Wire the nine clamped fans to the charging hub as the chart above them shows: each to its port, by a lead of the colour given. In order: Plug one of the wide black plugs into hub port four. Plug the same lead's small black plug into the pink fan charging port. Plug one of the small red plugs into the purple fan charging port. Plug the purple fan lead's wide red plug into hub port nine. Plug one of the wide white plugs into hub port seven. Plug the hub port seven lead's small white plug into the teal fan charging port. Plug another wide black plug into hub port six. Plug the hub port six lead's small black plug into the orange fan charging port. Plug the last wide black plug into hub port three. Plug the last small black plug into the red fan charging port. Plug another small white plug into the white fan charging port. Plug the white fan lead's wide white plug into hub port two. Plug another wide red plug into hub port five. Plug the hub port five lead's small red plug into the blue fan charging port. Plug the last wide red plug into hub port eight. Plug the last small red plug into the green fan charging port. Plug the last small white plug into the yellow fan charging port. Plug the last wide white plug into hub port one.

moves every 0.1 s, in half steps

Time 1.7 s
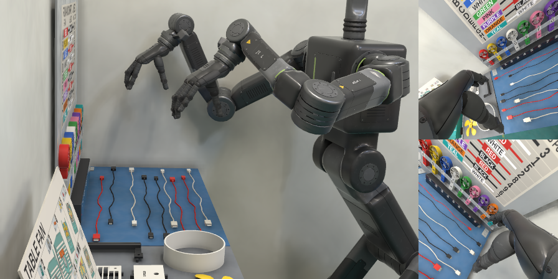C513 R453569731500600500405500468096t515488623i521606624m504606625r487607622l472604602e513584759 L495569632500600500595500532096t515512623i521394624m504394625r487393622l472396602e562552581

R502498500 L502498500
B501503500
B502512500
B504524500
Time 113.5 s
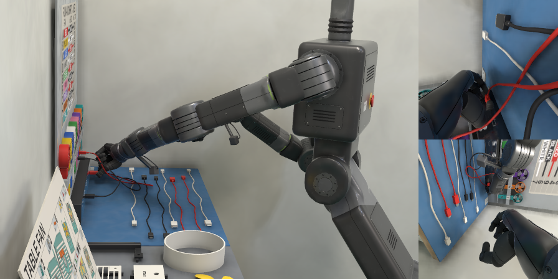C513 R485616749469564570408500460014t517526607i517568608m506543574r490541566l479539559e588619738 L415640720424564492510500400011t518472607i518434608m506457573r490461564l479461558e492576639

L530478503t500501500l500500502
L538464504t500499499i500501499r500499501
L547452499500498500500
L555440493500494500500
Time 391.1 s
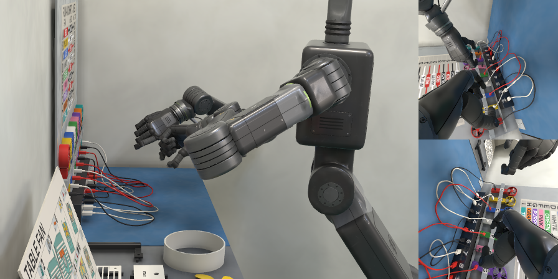C513 R454606684427564523470499405027t515518607i516576608m506544575r490540566l479539559e547599746 L474604635430565469540500408028t517483607i516423607m506456574r490460566l478461559e506572550

R574474557500524500500
R562476547500520500500
R545482535500516500500
R527488522
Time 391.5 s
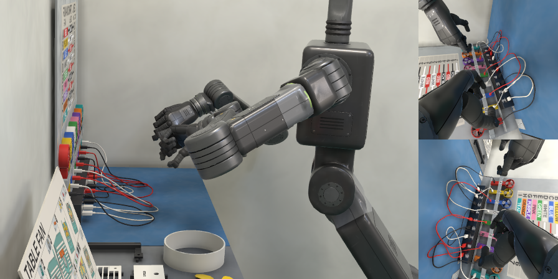C513 R466602693430564531458499409028t516517607i516576608m506544575r490540566l479539559e556600752 L474604635430565469540500408028t517483607i516423607m506456574r490460566l478461559e506572550

R513494512
hold
hold
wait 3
R501500497
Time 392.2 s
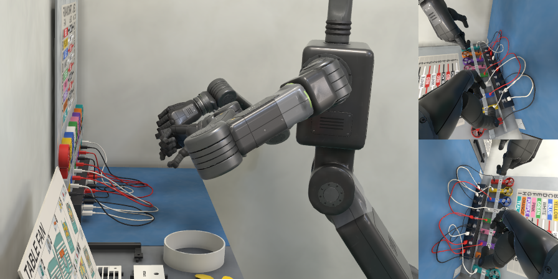C513 R468601695431564533456499410028t516517607i516576608m506544575r490540566l479539559e557600753 L474604635430565469540500408028t517483607i516423607m506456574r490460566l478461559e506572550

hold
hold
hold
hold
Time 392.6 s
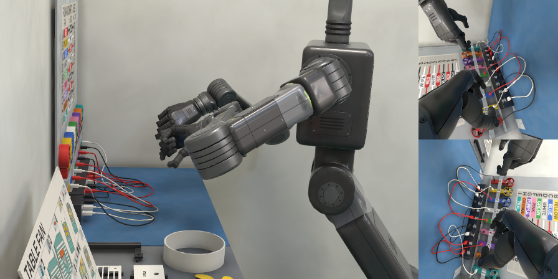C513 R468601694431564533456499410028t516517607i516576608m506544575r490540566l479539559e557600753 L474604635430565469540500408028t517483607i516423607m506456574r490460566l478461559e506572550

hold
hold
hold
hold
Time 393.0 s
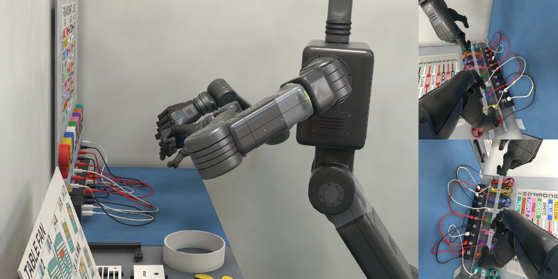C513 R468601694431564533456499410028t516517607i516576608m506544575r490540566l479539559e557600753 L474604635430565469540500408028t517483607i516423607m506456574r490460566l478461559e506572550

hold
hold
hold
hold
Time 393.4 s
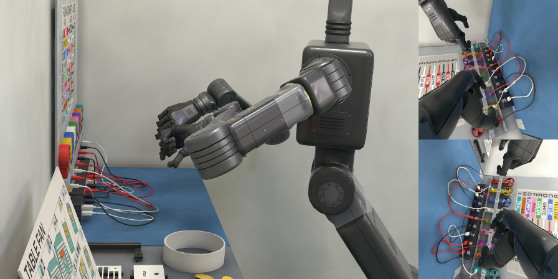C513 R468601694431564533456499410028t516517607i516576608m506544575r490540566l479539559e557600753 L474604635430565469540500408028t517483607i516423607m506456574r490460566l478461559e506572550

done
